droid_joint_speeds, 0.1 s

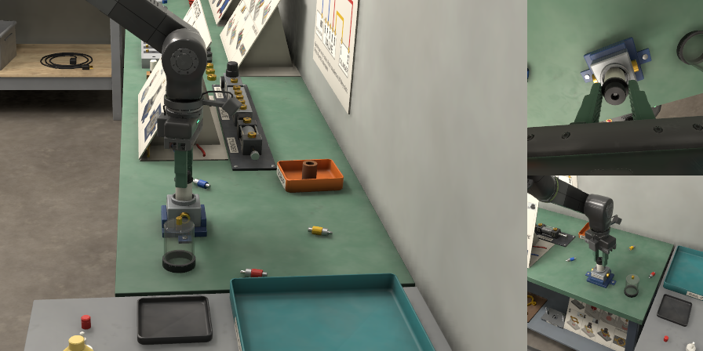R joints 5 36 90 0 55 -168, 528 -106 101, 0 0 -100, -30 -96 0, 33. Torso joints 466. Base. Camera 395 -1542 752, 17 90 -41, 98 -17 4

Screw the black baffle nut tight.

[-0.02, 0.01, -0.01, -0.03, 0.03, 1.07, 1.00, 0.000, 0.000, 0.000, 0.00]
